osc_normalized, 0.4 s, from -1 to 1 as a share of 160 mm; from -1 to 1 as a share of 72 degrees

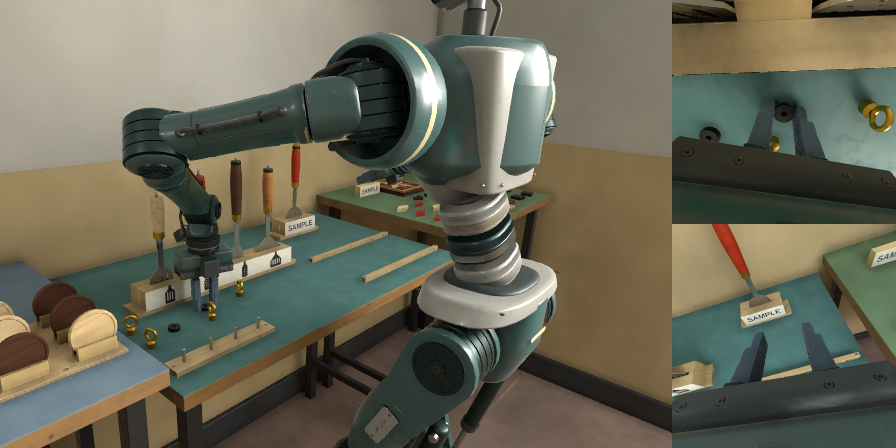R 474 -331 207, 87 -7 -50, -9 -100 0, 42. L 458 228 13, 0 0 -100, -25 -97 0, 23. Base. Camera -373 782 502, 62 -72 -30, -75 -66 4

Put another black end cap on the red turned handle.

[0.000, 0.000, 0.000, 0.000, 0.000, 0.000, 0.23, -0.015, 0.005, 0.087, 0.000, 0.000, 0.000, 1.00, 0.000, 0.000, 0.000]
